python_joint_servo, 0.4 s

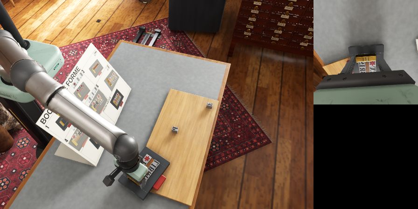R joints 32 70 26 48 -29 64 -83, 706 -272 69, 4 -4 -100, -95 30 -5, 63. Torso joints 595. Base. Camera 902 -526 927, -21 56 -80, 95 32 -3
arm.servo_j([0.551, 1.224, 0.448, 0.829, -0.498, 1.115, -1.447])
arm.gripper.move(0.063)
torso.move(0.595)
base.move(0.000, 0.000, 0.000)

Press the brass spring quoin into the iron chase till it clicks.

arm.servo_j([0.546, 1.212, 0.438, 0.866, -0.510, 1.075, -1.424])
arm.gripper.move(0.054)
